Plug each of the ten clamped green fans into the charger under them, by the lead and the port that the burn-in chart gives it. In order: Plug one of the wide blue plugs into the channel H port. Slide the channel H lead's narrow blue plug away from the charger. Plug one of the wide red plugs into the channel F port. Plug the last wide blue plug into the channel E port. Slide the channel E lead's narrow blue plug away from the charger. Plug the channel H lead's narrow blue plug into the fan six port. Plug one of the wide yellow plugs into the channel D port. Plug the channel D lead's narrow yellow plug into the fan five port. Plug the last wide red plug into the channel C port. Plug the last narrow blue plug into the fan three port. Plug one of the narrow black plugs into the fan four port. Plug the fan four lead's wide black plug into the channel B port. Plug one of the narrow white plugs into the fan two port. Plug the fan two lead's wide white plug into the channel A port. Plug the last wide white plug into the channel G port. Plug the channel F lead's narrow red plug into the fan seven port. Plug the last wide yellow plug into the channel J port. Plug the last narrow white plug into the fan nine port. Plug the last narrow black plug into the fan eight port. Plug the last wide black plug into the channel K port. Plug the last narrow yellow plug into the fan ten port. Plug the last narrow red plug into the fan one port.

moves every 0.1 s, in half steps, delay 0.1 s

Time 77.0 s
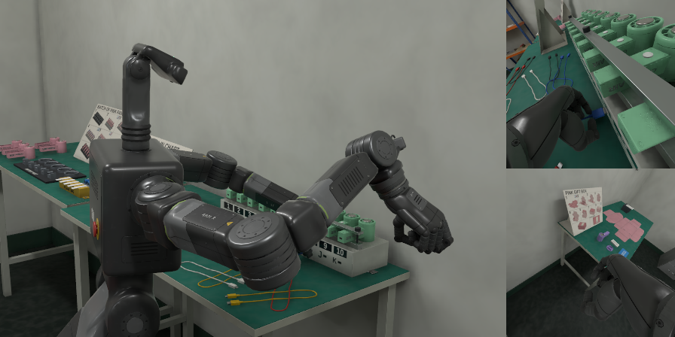C514 R575609543506596529586510449014t517527606i517567608m506544575r490540566l478539560e499589489 L536685723527594521562500421002t518467607i518442608m506457574r491459566l479461559e471616719

Lt500501499i501506499
Lt500499498i500503498
Lt501494496i501507495m500500497r499500498l500500498
Lt501489495i502509494r499500497
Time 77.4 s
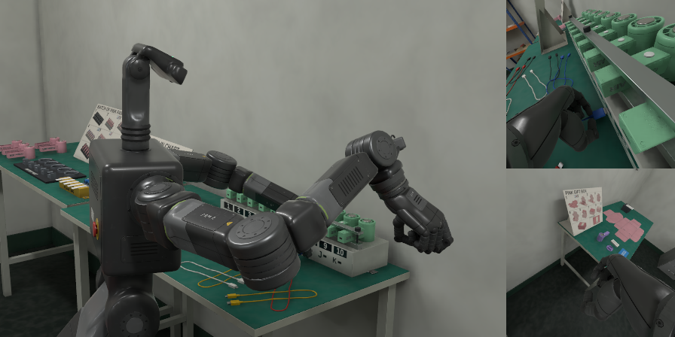C514 R575609543506596529586510449014t517527606i517567608m506544575r490540566l478539560e499589489 L536685723527594521562500421001t517467607i519446609m506457574r491459566l479461559e470616719

Lm500500497l501500497
Lm500500497r500500497
Lt501492496m500500497r500500497l501499497
Li499508495m500500497
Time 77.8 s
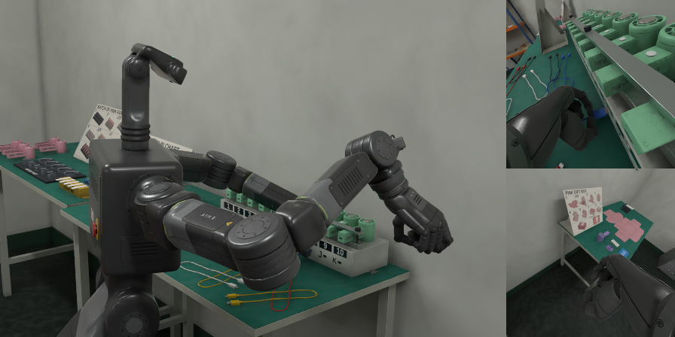C514 R575609543506596529586510449014t517527606i517567608m506544575r490540566l478539560e499589489 L536685722527594521562500421000t518463605i522447607m507457571r490460563l479461557e470616719

Lm500500497r500500497l500500498
Li500509495m500500497l500500498
Lm500500497r500499497l500500498
hold
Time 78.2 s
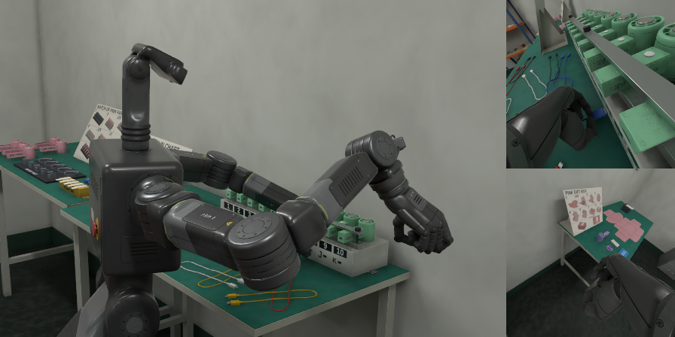C514 R575609543506596529586510449014t517527606i517567608m506544575r490540566l478539560e499589489 L536685722527594521562500421000t517462605i519448607m507457567r490460559l479460554e470616719

Lt502489495i502511494m500499498l500499498
L502496500500502500500t503483490i504516489r500499499l500499499
L503496496t504479486i505519485
L504496499t504478485i505520484m500499499r500499499l500499499
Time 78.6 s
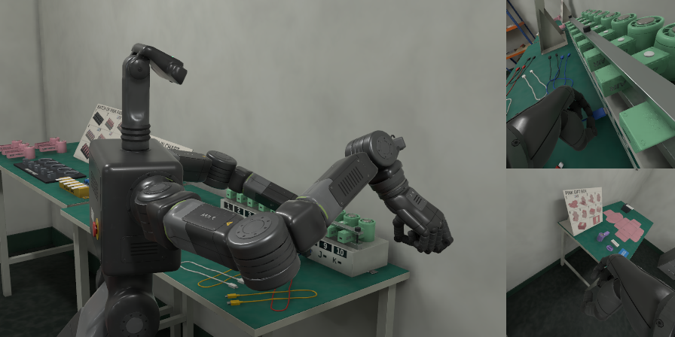C514 R575609543506596529586510449014t517527606i517567608m506544575r490540566l478539560e499589489 L536685722527594521561500421000t517462606i519448608m507456564r490458557l478459552e471616719

L504496501r500499499
L506496503500498500500
L509496506500496500500i505521484
L511496508500494500500
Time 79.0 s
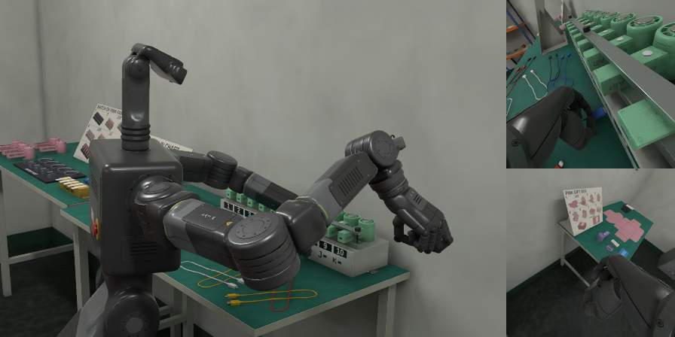C514 R575609543506596529586510449014t517527606i517567608m506544575r490540566l478539560e499589489 L536685722526594521562500421000t517461606i519448608m507455563r490458556l478458551e471616719

L512494511500492498500
L514494511500492498500
L516494513500492498500
L516494513500492498500
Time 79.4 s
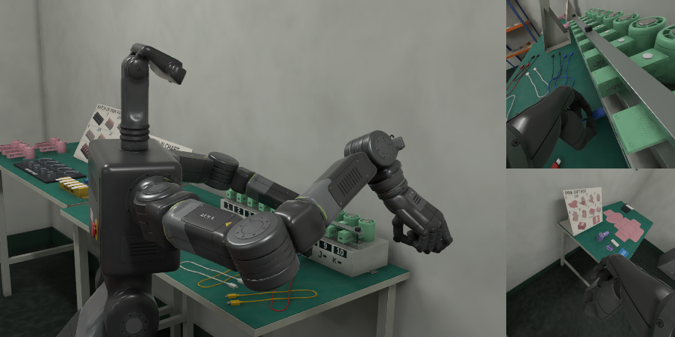C514 R575609543506596529586510449014t517527606i517567608m506544575r490540566l478539560e499589489 L537685723525594522566500424000t517461606i519448608m507455563r490458556l478458551e472616717

L514494513500492498500
L516496513
L516498513
hold
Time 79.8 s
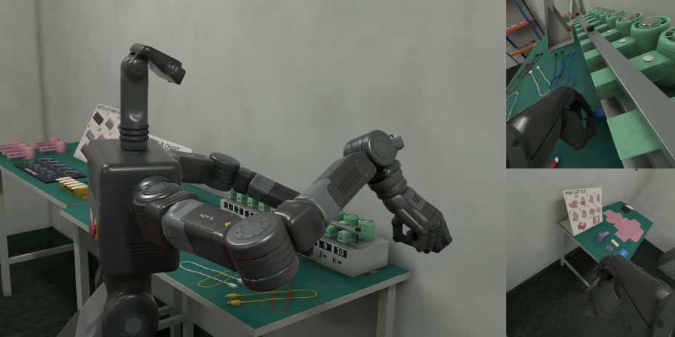C514 R574609542506596529586510449014t517527606i517567608m506544575r490540566l478539560e499589489 L537685723524594523569500427000t516461606i519448608m507455563r490458556l478458551e474616715

hold
L507498505t505479485
L500496502500502500500t504486491i503514489m500500502r500500502l500501501
L498496500t502499497i500498497m500500504r500501504l501501503
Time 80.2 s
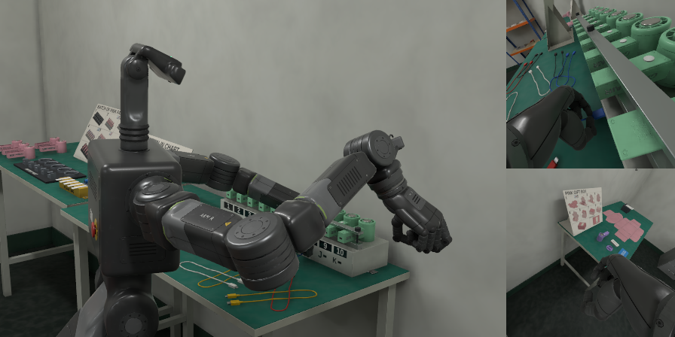C514 R575609543506596529586510449014t517527606i517567608m506544575r490540566l478539560e499589489 L537685723525594523569500427000t516461606i519448608m507455563r490458556l478458551e474617716

Lt501510500i498487499m500503508r500501506l501502507
L498498498500504500500t501512501i498485500m500501508r500501504l501501505
L496498497500510500500t501514503i498485501
L494498497500514498500t501509501i499494501m500499504r500500502l500500502
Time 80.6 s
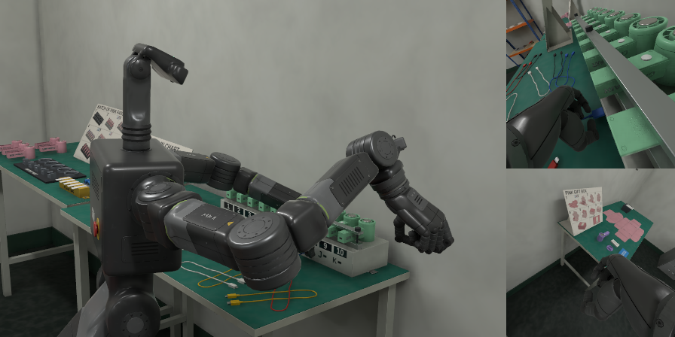C514 R575609543505596529586510449014t517527606i517567608m506544575r490540566l478539560e499589489 L538685722525594522567500425009t517470606i518435607m507457572r490459562l479460557e473616716

L494498499500514498500t500502500i500499501
L494498499t500499499i500502500r500500502l500500502
L496498499500504500500i500502500r500500502
L498498500t500499500
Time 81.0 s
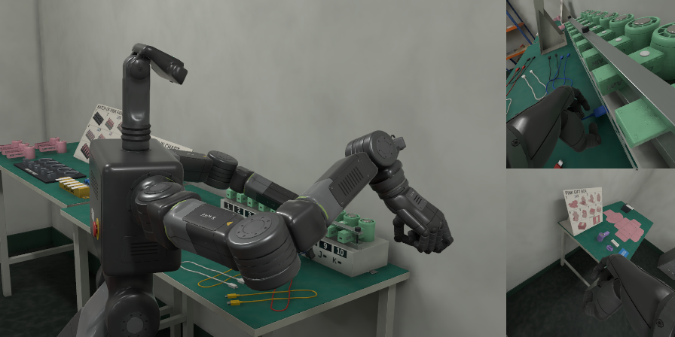C514 R575609543506596529586510449014t517527606i517567608m506544575r490540566l478539560e499589489 L537685722527594521561500421015t517474606i517432608m507456574r490459564l478460559e471616719

Lr500501501l500501501
Lr500501501
L496492499i500501500
L491480496t500496498i501505498m500500499r500500499l501500499
L483462491t500498500i500501500m499500500r500500501l501500500
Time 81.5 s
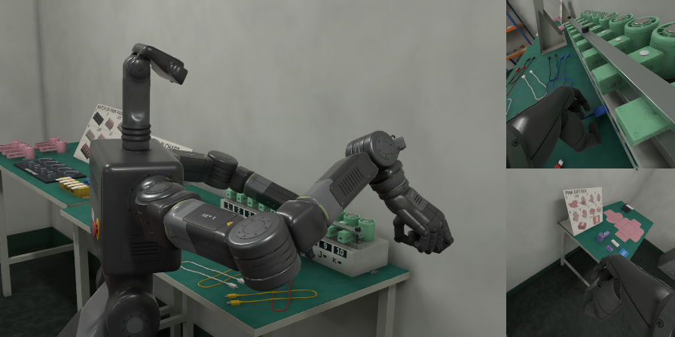C514 R575609543505596529586510449014t517527606i517567608m506544575r490540566l478539560e499589489 L537684722527594521561500421014t517473607i517433608m507456574r490460566l478461560e471615719

L478446488t500496499i500503499m500500499r500500499l500500499
L476444485t500500501i500499501m500500501r500500501l500500501e490462518
L480452488e497456514
L485470491e500464508
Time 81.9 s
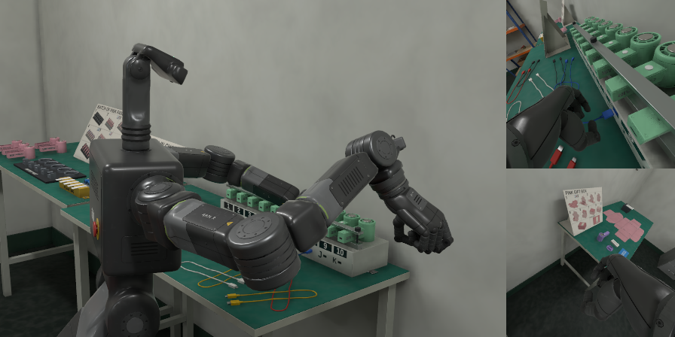C514 R575609543506596529586510449014t517527606i517567608m506544575r490540566l478539560e499589489 L534676719527594521561500421009t518470606i518436607m506456574r490460565l479461559e469611722

L493484496t500501500
Ll500500499
hold
hold
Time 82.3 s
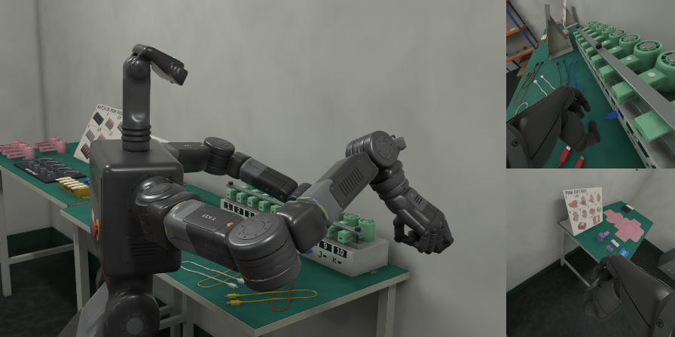C514 R575609543506596529586510449014t517527606i517567608m506544575r490540566l478539560e499589489 L532672718527594521561500421011t517471606i518435608m507456575r490460566l479461560e469606723

B500500501
B497502510
B491506526
B485510544
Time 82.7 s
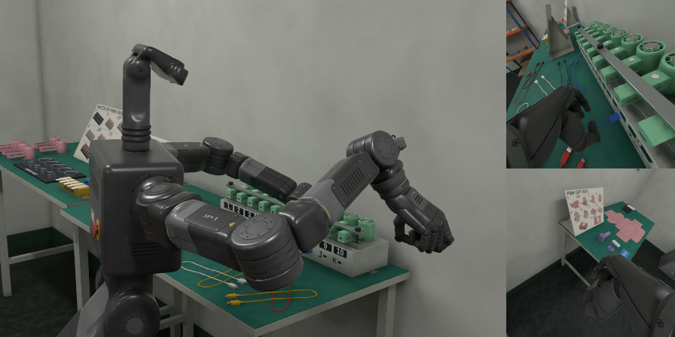C514 R576610545505596529587511451014t517527606i517567608m506544575r490540566l478539560e499589490 L530672720526594521562500422011t517471606i518435608m507456575r490460566l479461559e468606723

B480513557
B478515566
B477515567
B478514564
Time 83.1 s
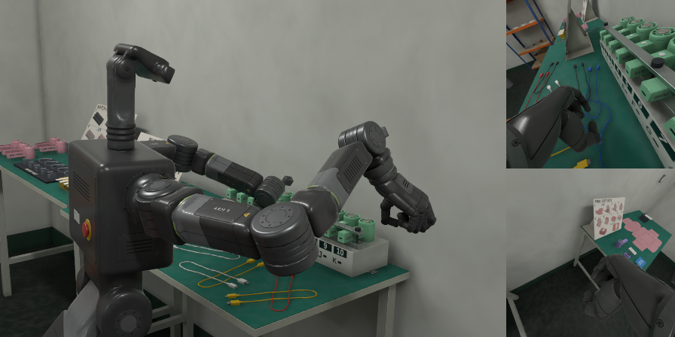C514 R574609573500596529594510466014t517527606i517567608m506544575r490540566l478539560e507589503 L499672738523594525574500433011t517471606i518435608m507456575r490460566l479461559e441606730

B482511552
B488508537
B494504519
hold
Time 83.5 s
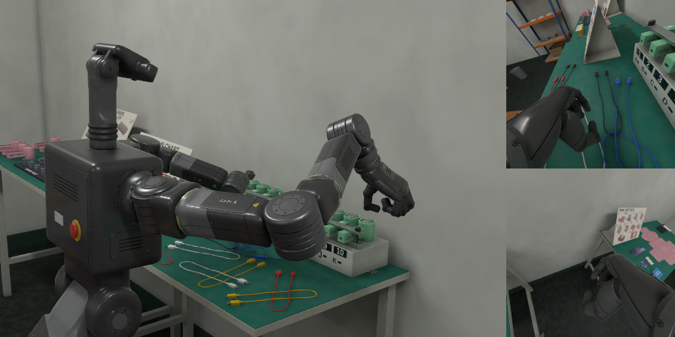C514 R569609595496596529597510479014t517527606i517567608m506544575r490540566l478539560e514589519 L473672748519594528583500444011t517471606i518435608m507456575r490460566l479461559e414606732

L504500499500500500500
hold
hold
hold
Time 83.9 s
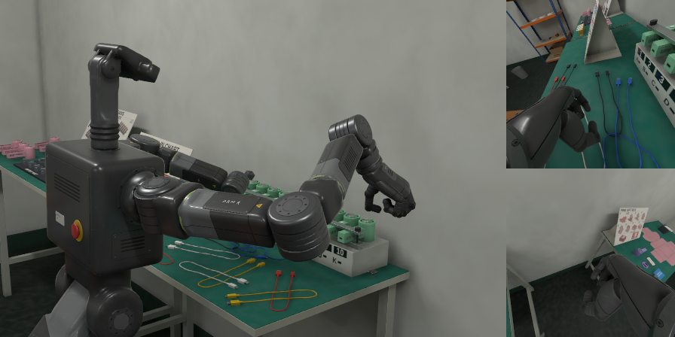C514 R570610595496596529597510479014t517527606i517567608m506544575r490540566l478539560e514589520 L474672747519594528583500444011t517471606i518435608m507456575r490460566l479461559e412606732

L505498495500512500500
L519500487500524500500
L535502478500542500500
L544504472500554500500
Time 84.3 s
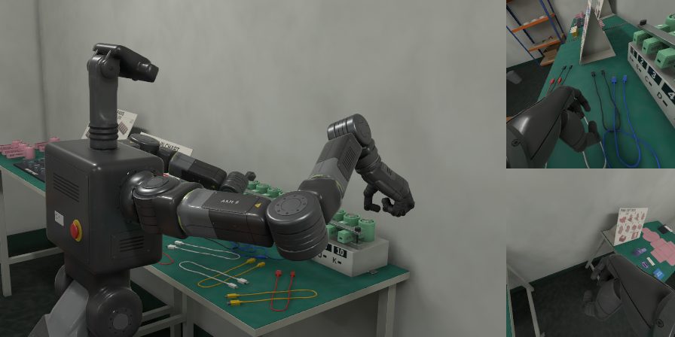C514 R570609595496596529597510479014t517527606i517567608m506544575r490540566l478539560e514589520 L476672746522594526577500436011t517471606i518435608m507456575r490460566l479461559e412606732

L549504469500560498500
L551502467500562498500
L551502469500562498500
L551502469500562500500
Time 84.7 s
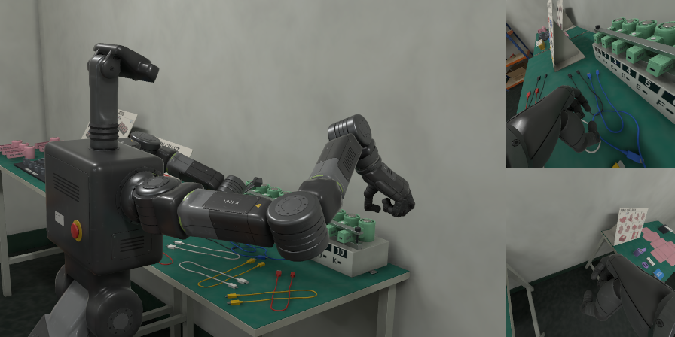C514 R570609595496596529597510479014t517527606i517567608m506544575r490540566l478539560e514589520 L486673739530594515545500411011t517471606i518435608m507456575r490460566l479461559e413605732

L551504469500562500500
L551508467500562498500
L551516469498562498500
L544524472498556498500
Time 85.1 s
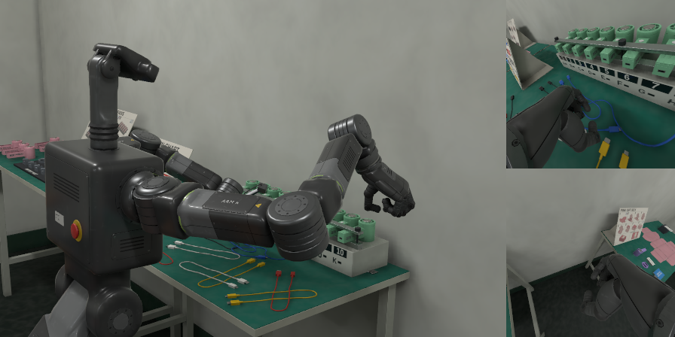C514 R570609595496596529597510479014t517527606i517567608m506544575r490540566l478539560e514589520 L497675733534594502506500400011t517471606i518435608m507456575r490460566l479461559e413603732

L530530483500538498500
L514530491500518498500
L502520498
hold
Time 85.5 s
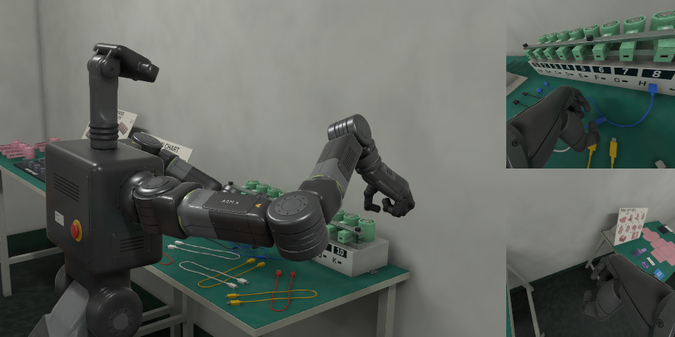C514 R570609595496596529597510479014t517527606i517567608m506544575r490540566l478539560e514589520 L503681729533594494483500401011t517471606i518435608m507456575r490460566l479461559e413606732

hold
L496498501500500500500
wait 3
L500510500
L500522500
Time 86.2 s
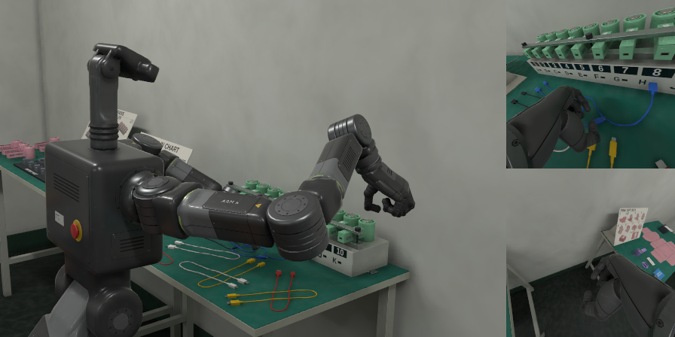C514 R570609595496596529597510479014t517527606i517567608m506544575r490540566l478539560e514589520 L503681729534594494483500401011t517471606i518435608m507456575r490460566l479461559e413606732

L502534498
L502538500
L502534500498502500500
L500526500
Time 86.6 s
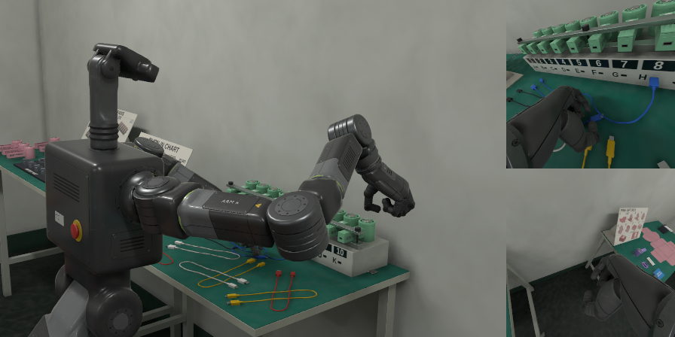C514 R570609595496596529597510479014t517527606i517567608m506544575r490540566l478539560e514589520 L504687729533594494483500401011t517471606i518435608m507456575r490460566l479461559e415610731

L500516500
L498512500
hold
hold
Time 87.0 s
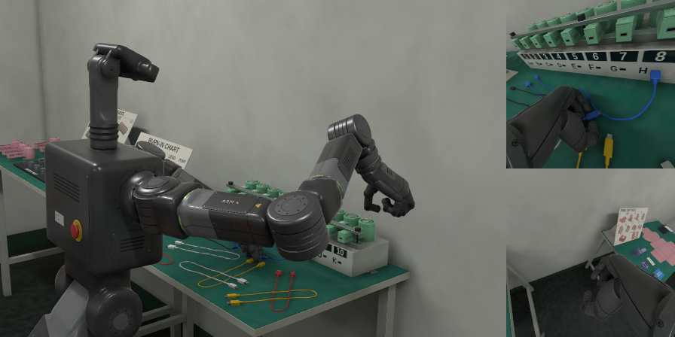C514 R569609595496596529597510479014t517527606i517567608m506544575r490540566l478539560e514589520 L504691729534594493482499402011t518471606i518435607m507456575r490460566l479461559e416612730

hold
Lt500497500i500502500
Lt500495500i500504500
hold
Li500504500
Li500504501
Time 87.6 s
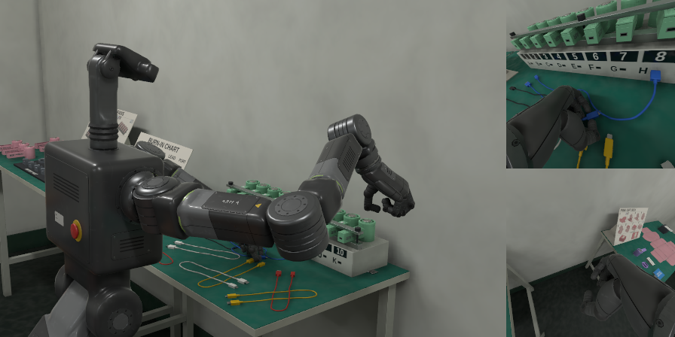C514 R570609595496596529597510479014t517527606i517567608m506544575r490540566l478539560e514589520 L504691729534594493482499402006t518468606i518438607m507456575r490460566l479461559e416612730

Lt499498501i500504501
Li500504501
L496504499500500500500t500502500i500501500
Lt500499498i500502498m500500499r500500499
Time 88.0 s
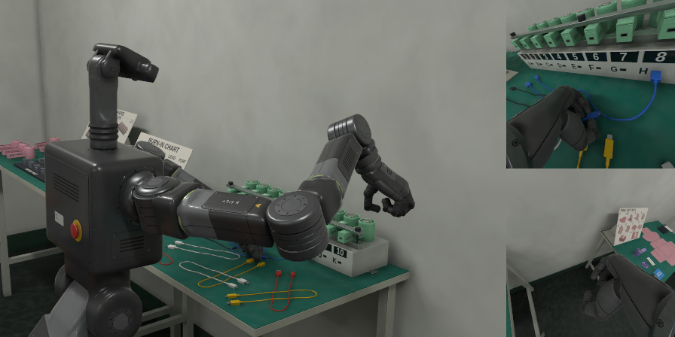C514 R570609595496596529597510479014t517527606i517567608m506544575r490540566l478539560e514589520 L504691729534594494482500402003t518466607i518441608m507456575r490460566l479461559e415612730

Lt500496497i501504497m500500497r500500497l501499498
Lt500493497i501507497
Lm500500497r500500497l501499497
Lm500500497r500500497
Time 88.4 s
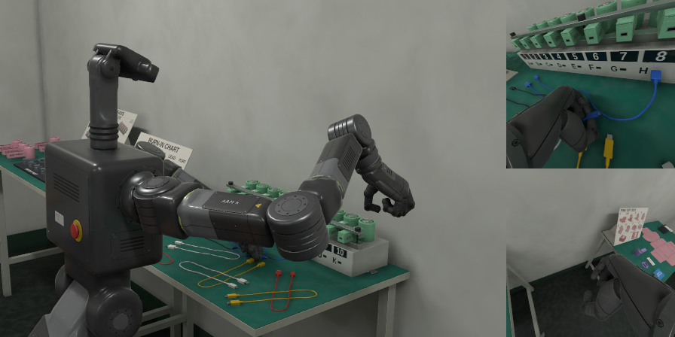C514 R570609595496596529597510479014t517527606i517567608m506544575r490540566l478539560e514589520 L504691729534594494482500402002t518466605i518442607m507456572r490460564l479460558e415612730

Lm500500497l500500498
Lm500500497r500500497l500500498
Lm500500497l500500498
L494500497m500500497r500500497l500500498
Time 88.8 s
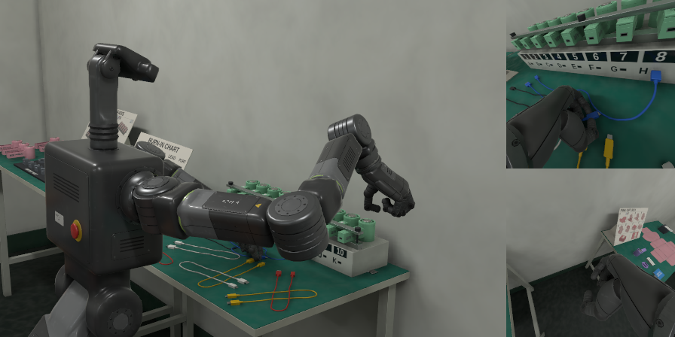C514 R570609595496596529597510479014t517527606i517567608m506544575r490540566l478539560e514589520 L504691729534594494482500402002t518466605i518442607m507456569r491460561l479460555e415612730

L491496496
L481488492m500500497r499499497l500499498
L468480488t500495498i501505497m500500497
L449480480t500497499i500503498
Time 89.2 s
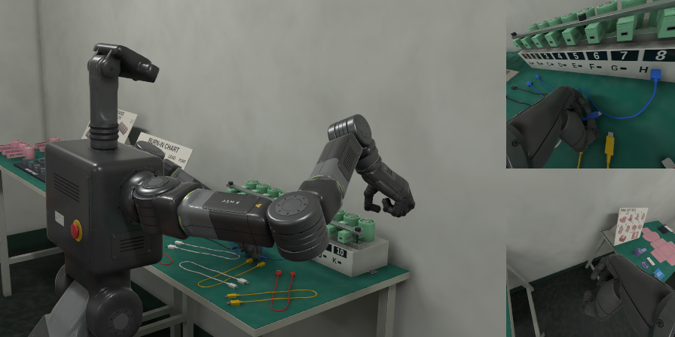C514 R570609595496596529597510479014t517527606i517567608m506544575r490540566l478539560e514589520 L503691728533594494482500402002t518466606i518442608m507456566r490460558l479460553e415612730

L426488471t500498500m500499500r500498500
L413496465t500498499r500499501e449492521
L410500462t501497498i501504498
L423504468t501496498r500499500
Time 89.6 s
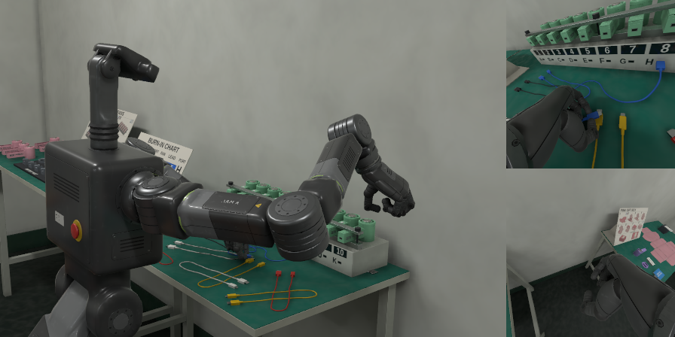C514 R570609595496596529597510479014t517527606i517567608m506544575r490540566l478539560e514589520 L490688723534594494482500402002t518466606i518442607m507455564r490458557l479459552e406610734

L443510477t501495498i501505498m500500499r500499499l500499499
L462514484t500495498i501506497
L479514492t500497499i501504498r500500499
L489508496t500498500i500503499l500500501
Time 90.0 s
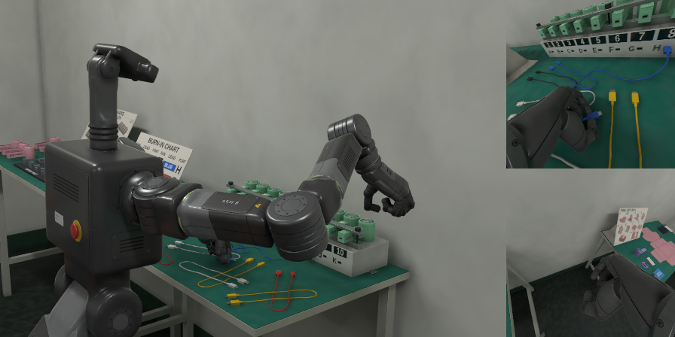C514 R570609595496596529597510479014t517527606i517567608m506544575r490540566l478539560e514590520 L479690718534594494482500402002t518466606i519442608m507455564r490457557l478458551e399611736

L494504499t500498499m500500501r500501501
Lm500500502l501501502
Lr500500502
Lt500497499r500500501
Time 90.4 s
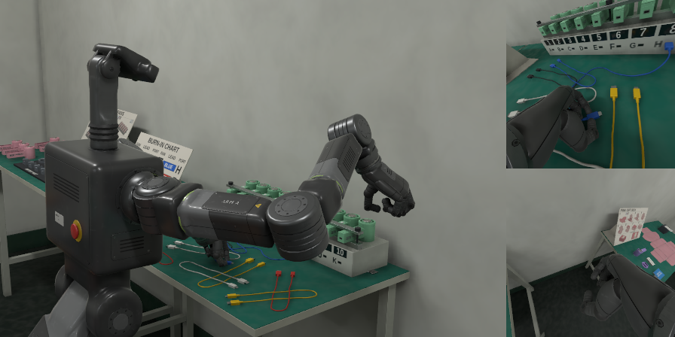C514 R570609595496596529597510479014t517527606i517567608m506544575r490540566l478539560e514590520 L478691718534594494482500402002t518466606i518442608m507455564r490458557l478458552e399611736

Lt500498499
Lt500499500i500501500r500500499
Lt500501500i500499500
Lt500502500i500498500
Lt500502500i500498500
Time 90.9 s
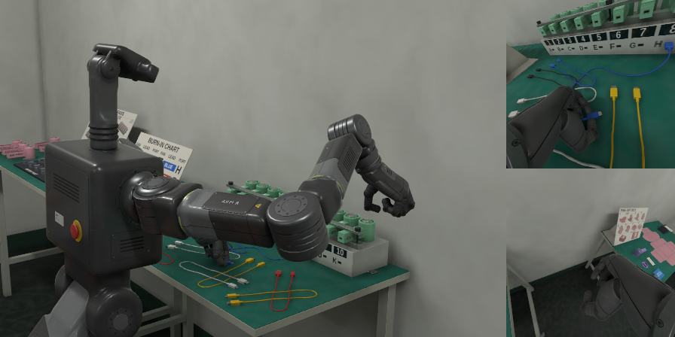C514 R570609595496596529597510479014t517527606i517567608m506544575r490540566l478539560e514590520 L478691718534594494482500402003t518466606i518442608m507455565r490458558l479459553e399611736

Lt500503500i499497500m500500499
Lt500506501i499493500m500500501r500501501l500500501
Lt500506502i499492501m500501505r500500502l500502502
Lt500505501i499493501m500500506r500503504l501502503
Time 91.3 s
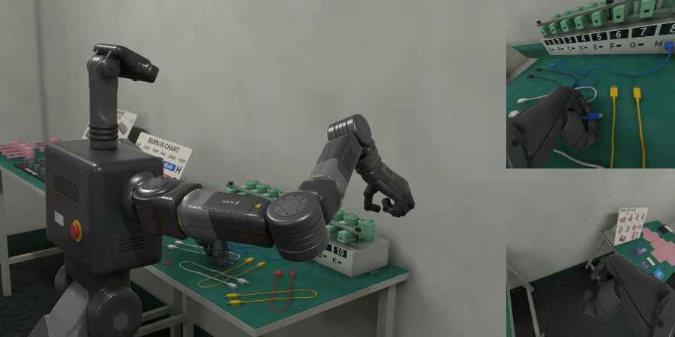C514 R570609595496596529597510479014t517527606i517567608m506544575r490540566l478539560e514590520 L477691718534594494482500402007t518469606i518439607m507455565r490458558l479459553e399611736

Lt499504501i499496501m500500506r500503504l501502503
Lm499501504r500502504
Lt499500500i500501500m499501503r500499504l500500504
Lt500496499i501504499m500501500r500498502l500499502
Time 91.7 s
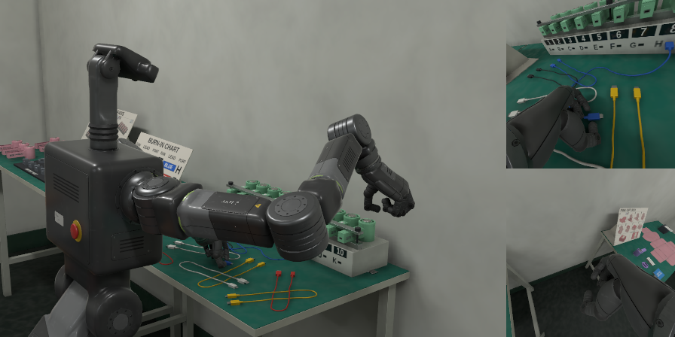C514 R570609595496596529597510479014t517527606i517567608m506544575r490540566l478539560e514590520 L477691718534594493482500402014t518474606i517433607m507456572r490461563l479462557e399611736

Lt500493498i501507498m500500497r500499498l500499499
Lt500493498
Lt500494498i500505498m500500497l501500497
Lt500504502i499496502m500500502r500500502l500500502
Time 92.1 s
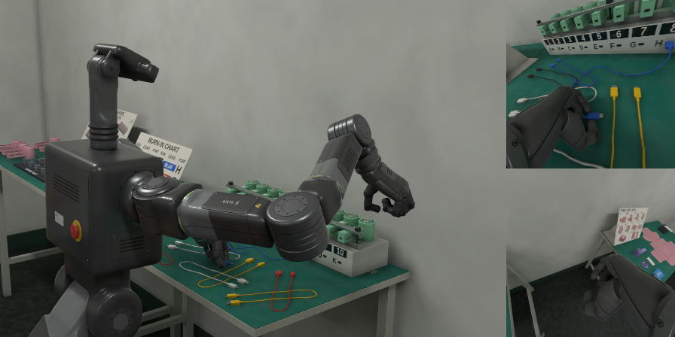C514 R570609595496596529597510479014t517527606i517567608m506544575r490540566l478539560e514590520 L477691718534594493482499402005t518468605i518439606m506457571r491460563l479461557e399611736

Li499495502l500500502
Lt500507503i499494503l500500503
Li499496502m500500502r499500502
Lt499504501i499497501m500500502
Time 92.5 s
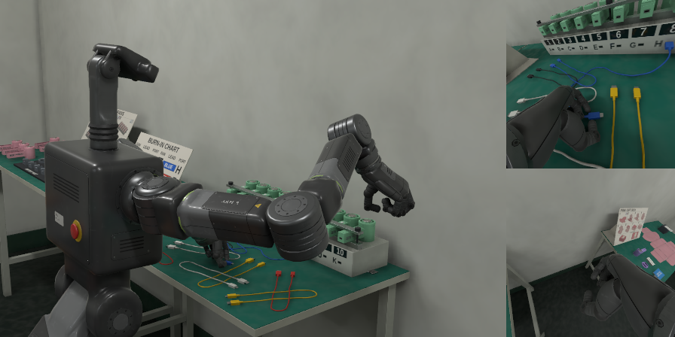C514 R570609595496596529597510479014t517527606i517567608m506544575r490540566l478539560e514590520 L477691718534594494482500402010t518471606i518436607m506457572r491460564l479461558e399611736

L498496502t499503501
L498490502t499502501
L495480503
L491472502t500498500i500501500
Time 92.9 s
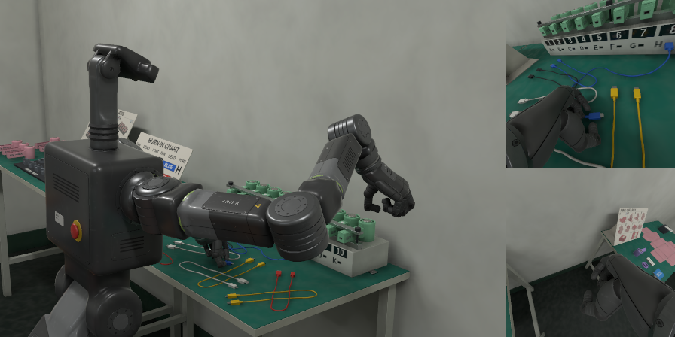C514 R570609595496596529597510479014t517527606i517567608m506544575r490540566l478539560e514590520 L477690718534594493482499402015t517474607i517433608m506457574r490460566l479461559e398611736

L485464503t500497499
L481460502i500502499
L481462504
L485472503
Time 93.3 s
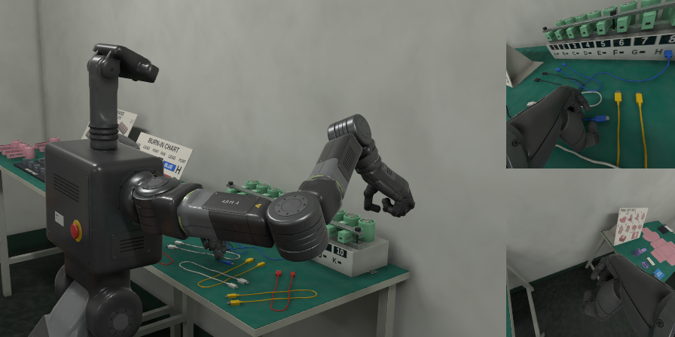C514 R570609595496596529597510479014t517527606i517567608m506544575r490540566l478539560e514590520 L475683718534594494482500402011t517472607i517434608m506457574r490460566l479461559e395608737

L489484502
hold
hold
hold
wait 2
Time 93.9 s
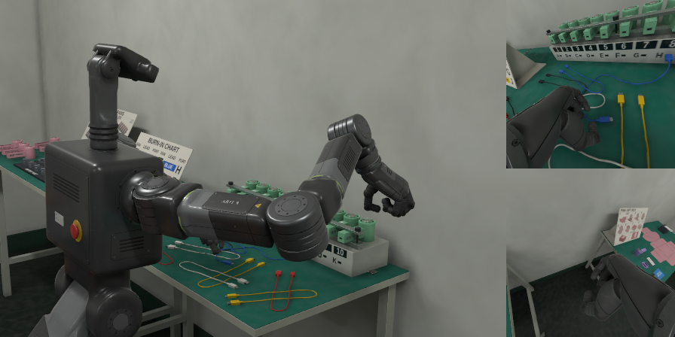C514 R570609595496596529597510479014t517527606i517567608m506544575r490540566l478539560e514590520 L473681718534594493482500402011t517472607i517434608m506457574r490460566l479461559e392606738

Le506492499
Le516476499
L500498500e529458498
Le536450495
Le538442493
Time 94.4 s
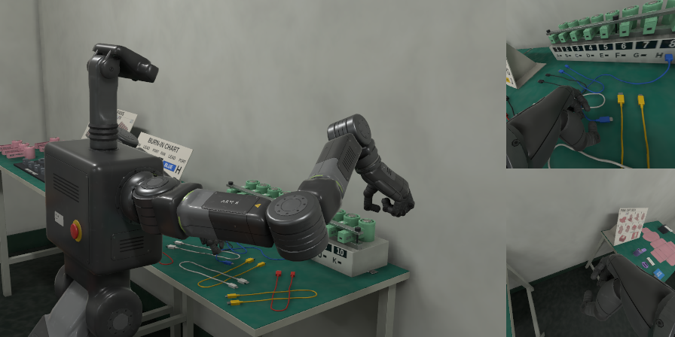C514 R569609595496596529597510479014t517527606i517567608m506544575r490540566l478539560e514590520 L473681718534594493482500402011t517472607i517434608m506457574r490460566l479461559e395602738

L498498500e541442490
Le543440486
Le538452485
L498498502502500500500
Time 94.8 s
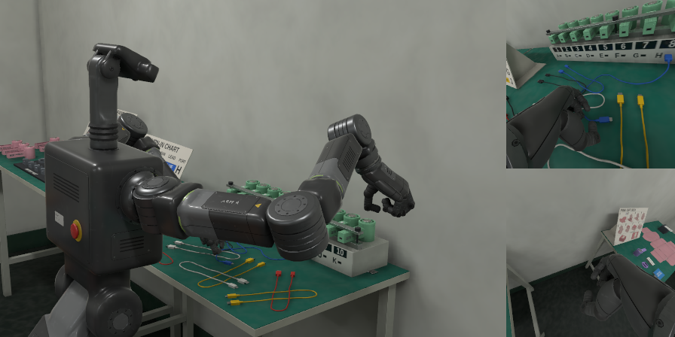C514 R570609595496596529597510479014t517527606i517567608m506544575r490540566l478539560e514589520 L473681718534594494482500402011t517472607i517434608m506457574r490460566l479461559e404588735

hold
hold
hold
hold
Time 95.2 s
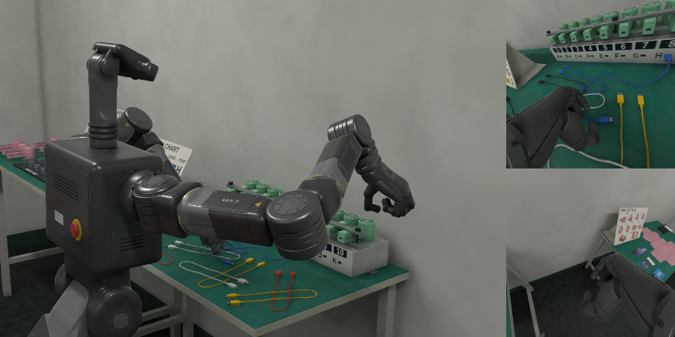C514 R570609595496596529597510479014t517527606i517567608m506544575r490540566l478539560e514589520 L473681718534594494482500402011t517472607i517434608m506457574r490460566l479461559e405587735

L498484502t500502500i500499500e489496504
L496468501498500500500e474498507
L496458501e461506511
L498460500e466504510
L498474502e481506504
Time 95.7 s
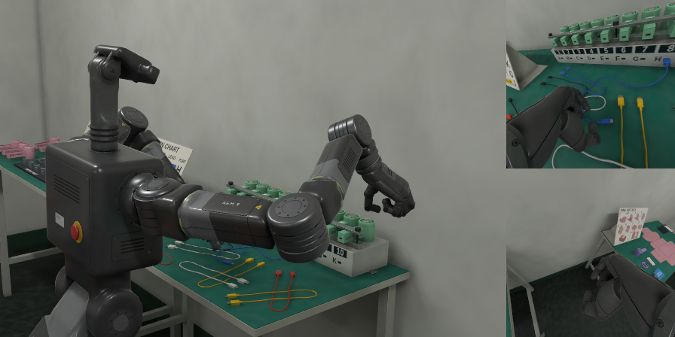C514 R570609595496596529597510479014t517527606i517567608m506544575r490540566l478539560e514590520 L473676718534594494482500402013t517473607i517433608m506457574r490460566l479461559e401587736

hold
hold
hold
hold
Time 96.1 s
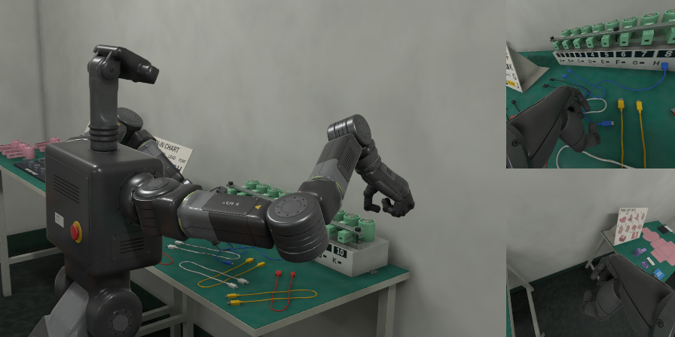C514 R570609595496596529597510479014t517527606i517567608m506544575r490540566l478539560e514590520 L473673719534594494482500402013t517473607i517433608m506457574r490460566l479461559e398588737

B501498496
B504491484
B508482466
B512473450
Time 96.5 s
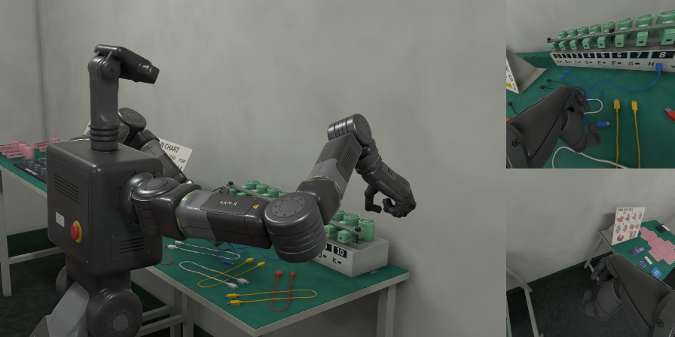C514 R570608590497596529597510476014t517527606i517567608m506544575r490540566l478539560e514590518 L478673716534594492479499402013t517473607i517433608m506457574r490460566l479461559e402588736

B515466438
B516462431
B516462429
B515465435
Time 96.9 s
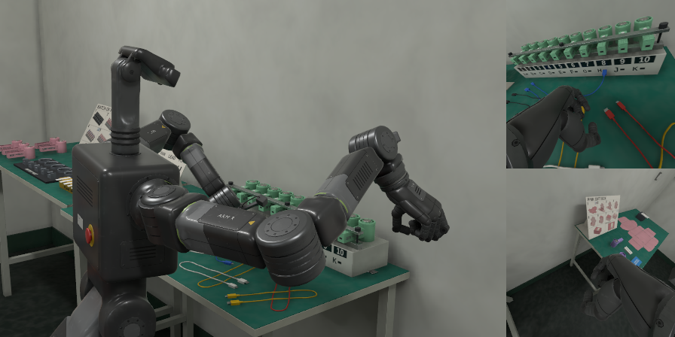C514 R578610553502596529591510459014t517527606i517567608m506544575r490540566l478539560e509590495 L510673694531594486462499407013t517473607i517433608m506457574r490460566l479461559e435588729

B512471446
B509478459
B505488477
hold
